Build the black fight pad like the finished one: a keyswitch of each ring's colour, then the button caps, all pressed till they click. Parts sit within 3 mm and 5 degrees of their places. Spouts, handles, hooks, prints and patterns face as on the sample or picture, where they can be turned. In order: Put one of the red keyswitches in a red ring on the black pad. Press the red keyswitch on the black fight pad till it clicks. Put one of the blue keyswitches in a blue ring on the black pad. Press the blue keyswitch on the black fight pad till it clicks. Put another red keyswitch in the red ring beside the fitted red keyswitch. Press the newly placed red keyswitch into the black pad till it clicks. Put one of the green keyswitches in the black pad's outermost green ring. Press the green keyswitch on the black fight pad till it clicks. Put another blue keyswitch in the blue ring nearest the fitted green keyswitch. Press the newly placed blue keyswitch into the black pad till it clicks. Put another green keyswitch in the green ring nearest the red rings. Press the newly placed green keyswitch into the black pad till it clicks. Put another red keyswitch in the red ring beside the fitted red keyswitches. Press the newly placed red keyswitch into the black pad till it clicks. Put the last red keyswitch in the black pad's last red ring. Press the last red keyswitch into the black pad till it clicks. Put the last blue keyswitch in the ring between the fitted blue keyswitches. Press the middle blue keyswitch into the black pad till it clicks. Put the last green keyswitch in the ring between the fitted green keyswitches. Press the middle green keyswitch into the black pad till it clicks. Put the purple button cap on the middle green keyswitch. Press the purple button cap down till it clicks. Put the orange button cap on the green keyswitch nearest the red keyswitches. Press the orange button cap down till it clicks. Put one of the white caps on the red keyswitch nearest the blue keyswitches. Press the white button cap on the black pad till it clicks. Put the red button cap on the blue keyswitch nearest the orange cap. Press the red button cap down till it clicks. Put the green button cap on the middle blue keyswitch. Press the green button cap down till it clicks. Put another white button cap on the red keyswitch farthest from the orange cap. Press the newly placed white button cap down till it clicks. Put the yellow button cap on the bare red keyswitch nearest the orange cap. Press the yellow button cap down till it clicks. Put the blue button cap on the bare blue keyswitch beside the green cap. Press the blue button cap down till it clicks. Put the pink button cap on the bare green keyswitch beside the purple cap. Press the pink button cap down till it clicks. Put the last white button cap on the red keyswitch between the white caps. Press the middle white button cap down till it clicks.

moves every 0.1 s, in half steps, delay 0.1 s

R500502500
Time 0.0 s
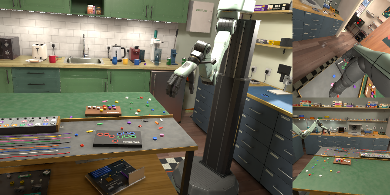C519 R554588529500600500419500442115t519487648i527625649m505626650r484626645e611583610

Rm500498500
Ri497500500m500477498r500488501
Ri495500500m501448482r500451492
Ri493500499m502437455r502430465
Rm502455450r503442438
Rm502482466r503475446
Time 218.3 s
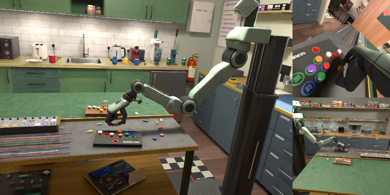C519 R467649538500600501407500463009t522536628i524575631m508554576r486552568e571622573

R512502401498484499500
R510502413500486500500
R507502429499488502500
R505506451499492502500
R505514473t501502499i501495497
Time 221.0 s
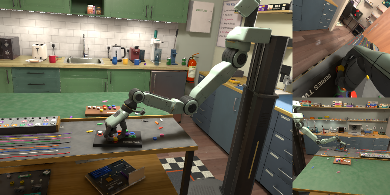C519 R469655512499600500414499450011t523535629i524575630m508554576r486552568e571618564

Rt500499500i500501500
Rt500498500i500501500
Rt500494502i499505500
Rt500496500
Rt500498499m500499504r500499503
Rt500501499i500502500m500498508r500499506
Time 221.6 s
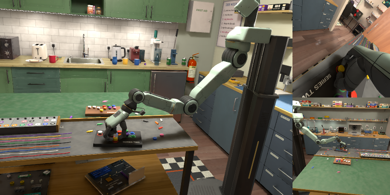C519 R469655512499600500414500450019t523530629i523580630m508554576r486552568e571618564

R500492500m500498509r500499506
R500476500497500503500m500499508r500499506
R491474495495500506500m500500505r500498505
R475490483495500509500m500500503r500498505
R470502479496500507500m500500502
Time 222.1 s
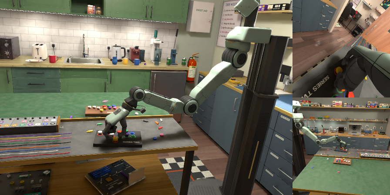C519 R468650511496600498414496450017t523531628i523582630m508552588r487549578e570617563

R482512487t499500500
R495520496
R504528501
R506540502
R503552503t500498503
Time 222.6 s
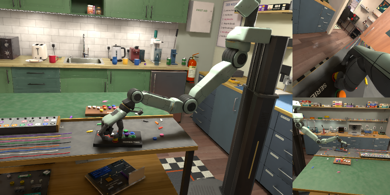C519 R465652509493600496414492450015t522533626i523582630m508552589r487548580e569616563

R502554501t501497504
R500554500t501496506
Rt501495507
Rt501494508
Rt501493509
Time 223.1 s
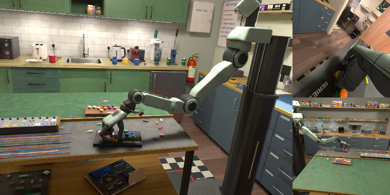C519 R465653509494600497414493450014t522534624i523582630m508552589r487548580e569616563

R498534499t502492509
R496502499t502492509
R513486506500492500500t502491508
R548486521500480500500t501492505
R579492534500472500500
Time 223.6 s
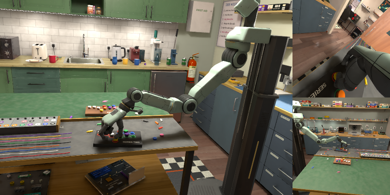C519 R467651510495600497416494446020t523528633i523582630m508552589r487548580e571619565

R595496540501466498500t499501498
R598502543503462497500t499505495
R599506541501462496500
R601506543502462494500t500504497
R602504544504460495500t500502499
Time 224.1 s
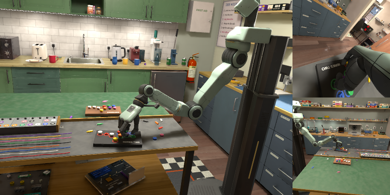C519 R493649520496600497437495422018t522530629i523582630m508552589r487548580e585632574

R601502546504460495500
R599504541504462495500
R588510537504466495500
R572520531504472495500
R550528522504478495500
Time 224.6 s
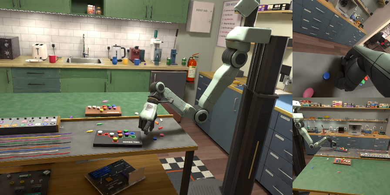C519 R518650531498600499467498406017t523531629i523582630m508552589r487548580e597639581

R525532511501486496500
R509528505
R502520501501498498500
R500510500
hold
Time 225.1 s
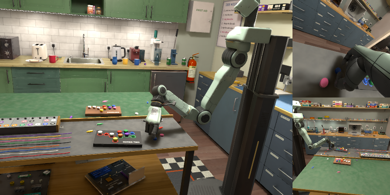C519 R523656533500600500475500403017t523531629i523582630m508552589r487548580e600640582

R500504500
R500504500
hold
hold
R500516500
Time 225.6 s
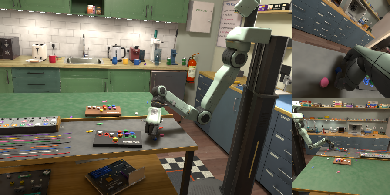C519 R523657533500600500475500403017t523531629i523582630m508552589r487548580e600640582

R500530500t500501500i500499501
R500530500t500504500i500496501
R500522500i500495500
Rt500504500i501495500
R502508501i501495500
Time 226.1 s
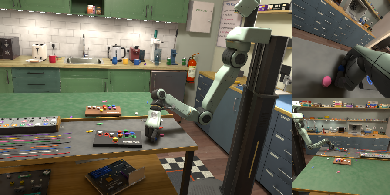C519 R523662533500600500475500403011t523535629i524577630m508552589r487548580e602641583

hold
Rt500499499i500499500r500500499
Rt500501498i500498499m500500497r500500497
Rt500503498i500497499m500500496r500500496
Rt500504499i500496499m500500496r500500496
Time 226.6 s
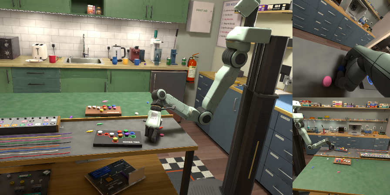C519 R523662533500600500475500403009t522536628i524575629m508552587r487548577e602641583

Rm500500496r500500497
R500502500t500503499m500500496r500500497
R500490500t501504499m500500496r500501497
R496472502i501496499m500500496r500501497
R480450501500496500500i501495499m500500496r500501497
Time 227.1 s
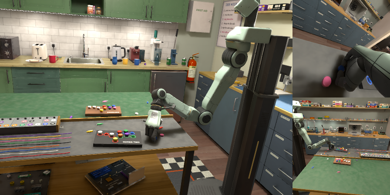C519 R523659533500600500475500403008t523536628i524575630m508552580r487549572e600641582

R460440503500492500500
R434456506500490500500m500501497r500501497
R414482507500488500500
R408494508500488500500
R413500506500488500500m500501499r500501499
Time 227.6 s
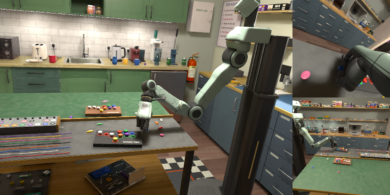C519 R505650535500600500485500401009t523536628i524574631m508553576r486550568e580630580

R425502506500490500500
R442502505499492502500
R460506503
R477512502500498503500
R490514502
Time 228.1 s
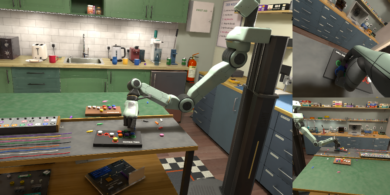C519 R490651536501600500491500400009t523536628i524574631m508554575r486551567e568620580

R497512500
R500510500
R500508500
R500506500
hold
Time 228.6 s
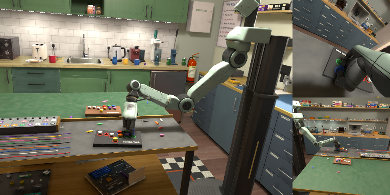C519 R490652536500600500491500400009t523536628i524574631m508554575r486551567e569621580

hold
hold
R500506500
R500508500
R500508500
R500508500
